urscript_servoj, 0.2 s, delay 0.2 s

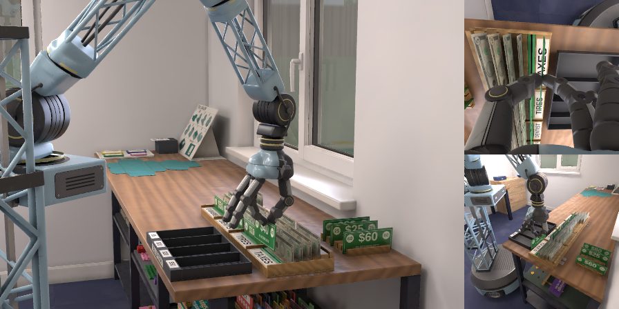R joints 67 39 32 117 -33 37 -156, 483 -368 135, -4 4 -100, -81 59 5, 0, tips 0 -11 175, 30 98 175, 0 10 177, -30 98 176. Torso joints 517. Base. Camera -819 -1223 539, 79 59 -15, 60 -80 0
servoj([1.1755, 0.6765, 0.5653, 2.0460, -0.5819, 0.6391, -2.7217])
rq_move(255)
set_thumb([0.000, -0.011, 0.175])
set_index([0.030, 0.098, 0.175])
set_middle([0.000, 0.010, 0.177])
set_ring([-0.030, 0.098, 0.176])
set_torso([0.517])
set_base([0.000, 0.000, 0.0000])

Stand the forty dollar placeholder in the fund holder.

servoj([1.1553, 0.7043, 0.5411, 2.0406, -0.6032, 0.6166, -2.7005])
set_thumb([0.000, 0.000, 0.170])
set_middle([0.000, -0.010, 0.167])
set_base([0.000, 0.000, -0.0001])
